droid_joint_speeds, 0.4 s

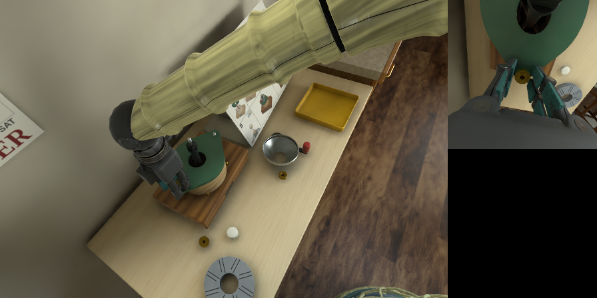R joints 134 -8 24 77 -14 -58 120, 836 69 142, 0 -1 -100, -100 0 0, 33. Torso joints 575. Camera 526 183 675, 41 -41 -82, -80 -58 -12

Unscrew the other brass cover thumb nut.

[0.02, -0.07, -0.10, -0.01, 0.16, 0.01, 0.38, 0.83, 0.000]
